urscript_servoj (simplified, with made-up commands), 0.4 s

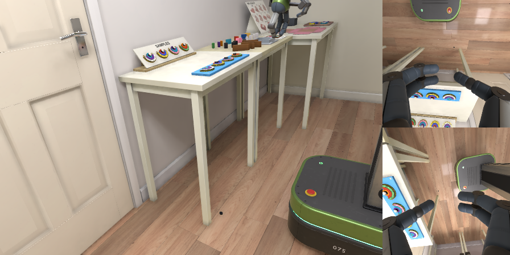R joints -18 -24 123 -17 -62 -153, 363 -158 992, 0 0 -100, -100 9 0, 40, tips 0 -29 129, 12 28 130, -12 28 131. L joints -29 -18 112 -37 -102 -68, 345 152 951, 13 -6 -99, 8 100 -5, 25, tips 0 22 129, 12 -21 131, -12 -20 131. Torso joints 817. Base. Camera 46 1168 1087, 53 -73 -44, -83 -55 -9
right: servoj([-0.3195, -0.4259, 2.1474, -0.2973, -1.0881, -2.6771])
right: rq_move(175)
right: set_thumb([0.000, -0.029, 0.129])
right: set_index([0.012, 0.028, 0.130])
right: set_middle([-0.012, 0.028, 0.131])
left: servoj([-0.4983, -0.3206, 1.9572, -0.6478, -1.7734, -1.1908])
left: rq_move(204)
left: set_thumb([0.000, 0.022, 0.129])
left: set_index([0.012, -0.021, 0.131])
left: set_middle([-0.012, -0.020, 0.131])
set_torso([0.817])
set_base([0.000, 0.000, 0.0000])

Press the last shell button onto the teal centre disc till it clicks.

left: servoj([-0.2817, -0.3572, 2.0334, -0.5897, -1.2767, -2.1079])
left: set_thumb([0.000, 0.022, 0.130])
